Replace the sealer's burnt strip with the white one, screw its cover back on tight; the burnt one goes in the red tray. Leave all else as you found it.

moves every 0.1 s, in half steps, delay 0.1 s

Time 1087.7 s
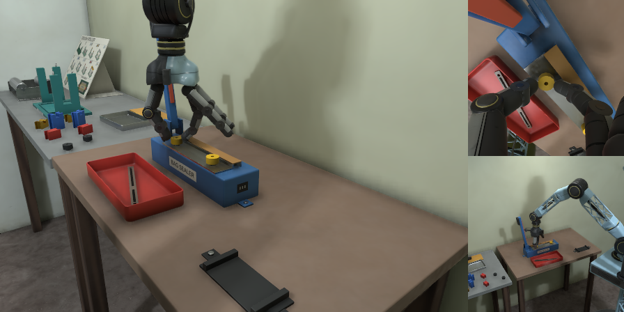C521 R467565454501600500600499493023t500476676i530623658m500522678r470625657e429422373

R498502502500590500500i500496503r500493506
R498502502500594500500t500504499m500494499r500494505
R500502502500594500500i500494504r500494504
R500502502500594500500i500494504r500496503
R500502502500594500500m500493498
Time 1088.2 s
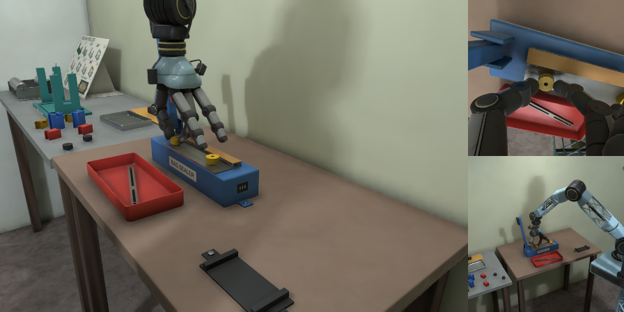C521 R467565454500600500570500429021t500477675i530618662m500521678r470616664e421423376

R500502502500594500500
R500502502498594500500
R500502502498594500500
R500504502500594500500
R500502502500588498500t500502499m500495498r500499500
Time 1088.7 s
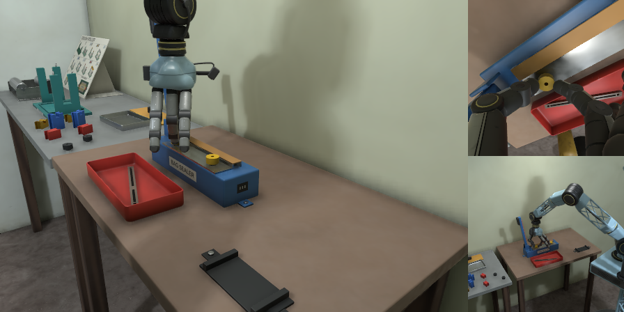C521 R467565454500600500495500400021t500478675i530614665m500521678r470614665e411427381

R500500502500558498500t500501500m500498500r500499500
R502500502498518500500t500499500m500501500r500501500
R502498498500468500500
R500500498500430500500t500498500m500501500
R501498496500410500500t500498500
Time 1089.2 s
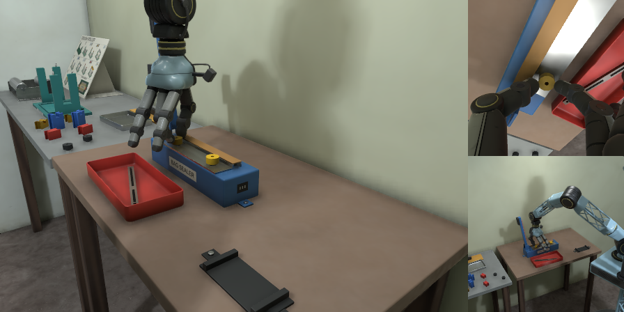C521 R467565455500600500463500407023t500477675i530614665m500523678r470615665e406429382

R502498498500406500500t500496500m500503500
R502498498502406500500t500496500r500499500
R498500498500406500500i500503498m500503500r500502498
R498498498500408500500t500497500i500507495r500506495
R500498500500408500500i500508494r500509493
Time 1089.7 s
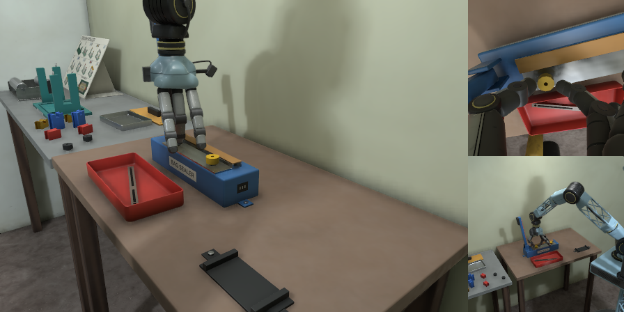C521 R467565454501600500535500406029t500473675i530614665m500526678r470614666e416424378

R502498498500408502500i500507495m500501500r500507494
R503500496500408502500t500501501i500505496m500498500r500505495
R500500498500408500500t500504501m500495500
R498502498502414500500
R500502500500444500500t500505500m500495500
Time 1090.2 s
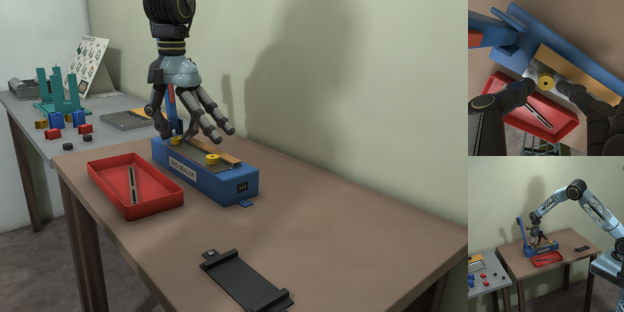C521 R467565454501600500595499469030t500472676i530623658m500525678r470620661e426422374

R502504500500484502500t500502499m500498499
R500502502500534502500t500504498i500501499m500493497r500504497
R498500500500566500500m500494498r500505496
R498498500500554500500t500501499i500502498m500497499
R498496502500524500500t500497500i500504496m500503500
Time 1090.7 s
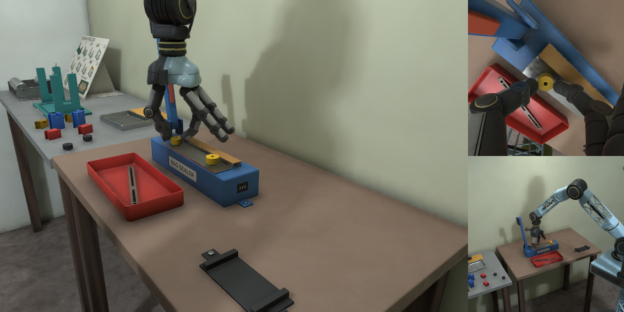C521 R467565454500600500596500471021t500476675i530621661m500521677r470622660e426422374

Rt500494501m500506501r500502498
Rt500494501m500506501
Rr500502498
Rr500503497
hold
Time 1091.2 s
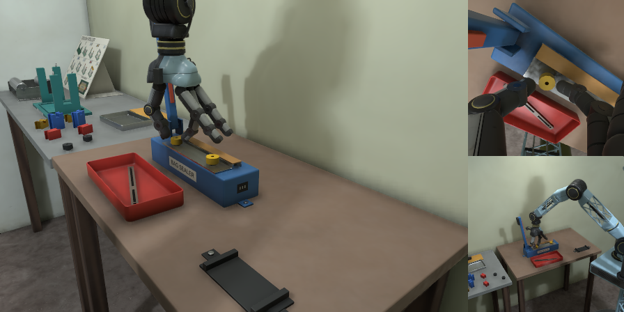C521 R467565454500600500592500461031t500472676i530620661m500526678r470622659e425422374

R500502498t500503500m500496500r500502498
R500506498t500505500m500495500
R502508498m500495500
R502506500t500504500m500495500
Rt500504500m500499500
Rt500508497i500503497m500487495r500502498
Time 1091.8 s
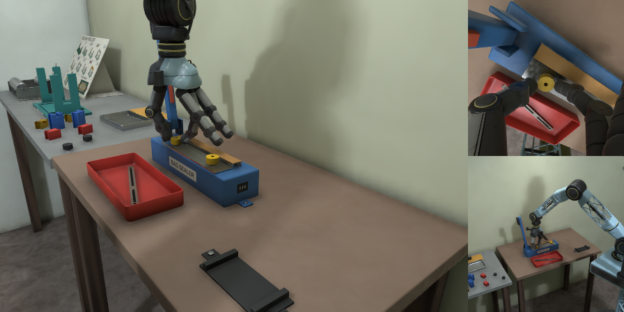C521 R467566454500600500592500461025t500475676i530620661m500523678r470621660e425423375

R500502500500512500500t500517493i500499500m500473488r500498501
R500502500500534500500t500524489i500496503m500462481r500494504
R500500502500552500500i500494504r500493506
R500500502500560498500t500523490i500496503r500495504
R500502502500560498500i500498502r500497502
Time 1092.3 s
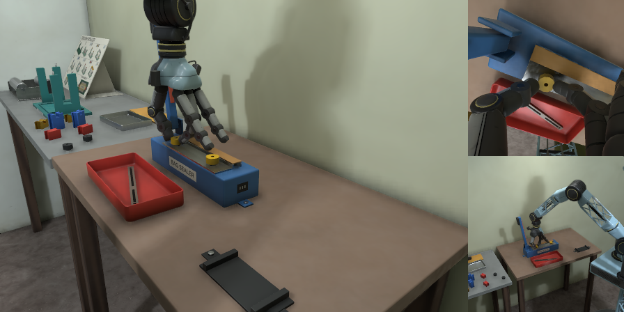C521 R467566454500600500583500444020t500477675i530612667m500521677r470612667e423423376

R500502502500560500500i500499500r500497502
R500502502500560500500
R502502502498560500500i500498501r500497502
R502502502498558500500i500494503
R502502502500558500500i500493504
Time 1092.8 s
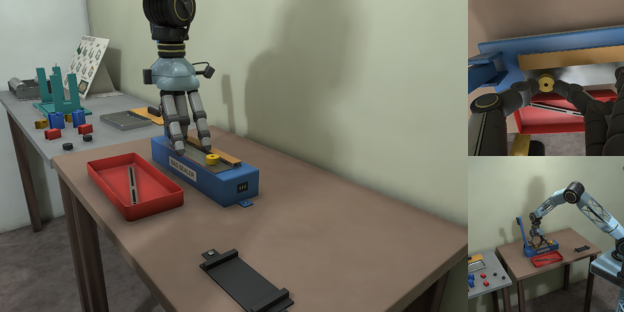C521 R467566454500600500548500412020t500478675i530607670m500521677r470609669e416425379

R500500500500548500500t500512496i500498501m500480493r500500499
Rt500499500i500504498m500499500r500502499
R500500500m500501500
R500498500t500499500i500504498
R500496500t500499500
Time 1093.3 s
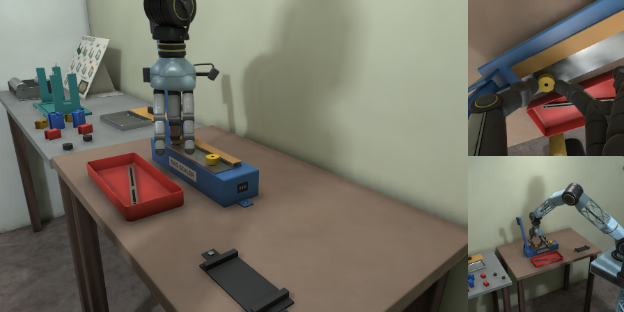C521 R467566454500600500513500401022t500477675i530605672m500522678r470609670e412426380

R500496500t500499500m500500499
R500494500t500496500m500502499
Rt500497500
Rt500498500i500501499m500502500r500502499
Rt500498500i500508494m500502500r500509493
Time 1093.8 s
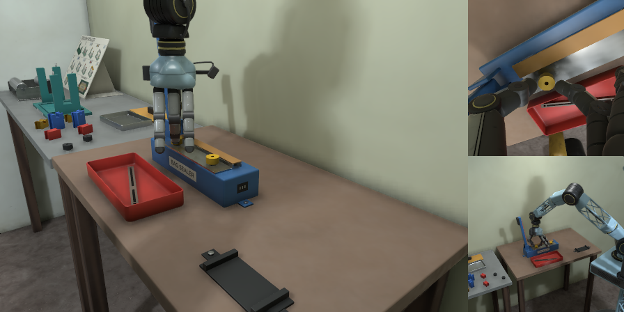C521 R467564454500600500513500401028t500474675i530608670m500525677r470608670e412426380

Rt500498501i500511492m500502501r500510493
R502498498i500513490
R502490498i500510492r500510492
R500478498
R499458496i500504497r500506495
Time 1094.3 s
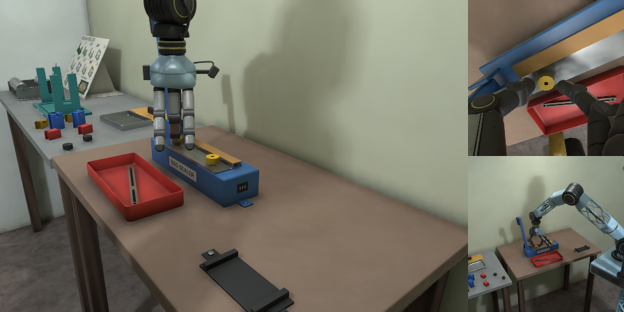C521 R467564454500600500513500401033t500471676i530621660m500527678r470618663e412426379

R500438490t500498500m500501500
R503420480t500495500m500505500
R502414474t500491500i500501499m500508500r500501499
R502422474t500489500m500511500
R501440478t500490500m500509500
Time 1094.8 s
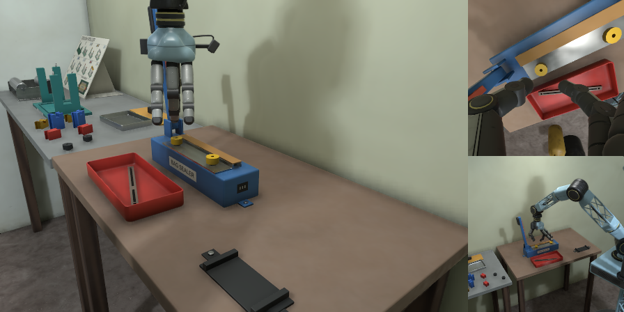C521 R467550452500600500513500401038t500468676i530623658m500530678r470624658e410417371

R502462486498502500500r500502498
R501480492r500502498
R498492498
hold
R500500500
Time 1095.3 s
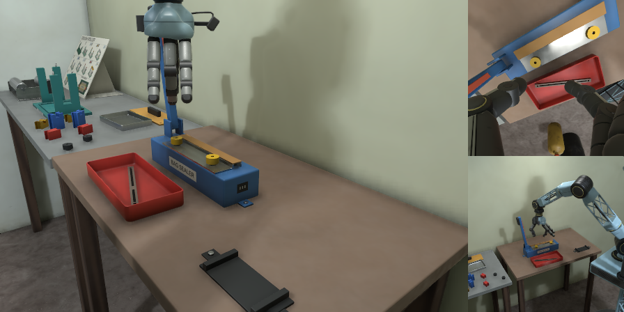C521 R467539448500600500512500401059t500458676i530623658m500540678r470623659e409412366

Rr500503497
hold
hold
hold
hold
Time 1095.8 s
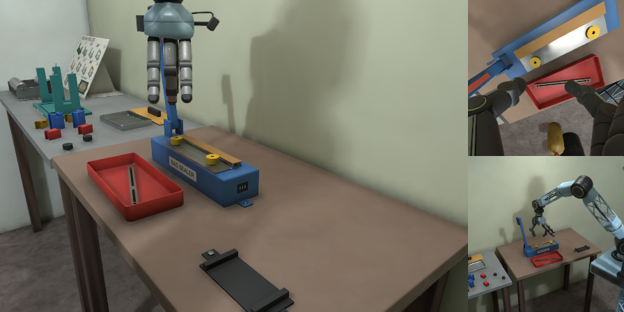C521 R467539448500600500512500401059t500458676i530623658m500540678r470623659e409412366

hold
hold
hold
hold
hold
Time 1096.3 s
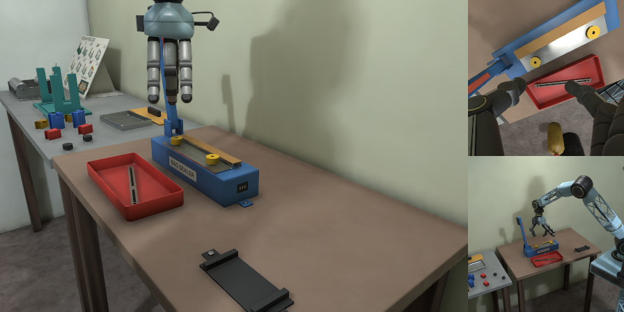C521 R467539448500600500512500401059t500458676i530623658m500540678r470622659e409412366

done
